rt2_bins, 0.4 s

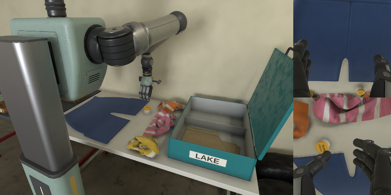R 534 -112 176, 1 0 -100, -100 0 -1, 44, tips 0 -32 145, 23 30 146, 0 30 146, -23 30 146. L 458 303 186, 1 0 -100, 100 3 1, 126, tips 0 76 145, 23 -74 147, 0 -74 147, -23 -74 147. Base. Camera -430 -597 648, 81 42 -41, 45 -89 -1

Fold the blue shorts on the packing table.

0 131 130 127 128 129 128 164 128 128 128 128 128 128 128 128 128 128 128 128 130 130 126 128 129 128 0 128 128 128 128 128 128 128 128 128 128 128 128 185 166 133
